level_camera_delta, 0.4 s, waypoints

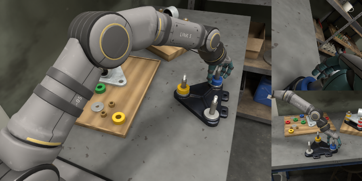R 251 469 565, 0 100 1, 88 -1 47, 48, tips 13 9 104, 20 69 105, 5 69 105. Base. Camera 516, -4 67 74, 100 6 0

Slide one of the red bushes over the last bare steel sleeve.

R479434495500504500503t500499500i500502500m500502500 B500500500
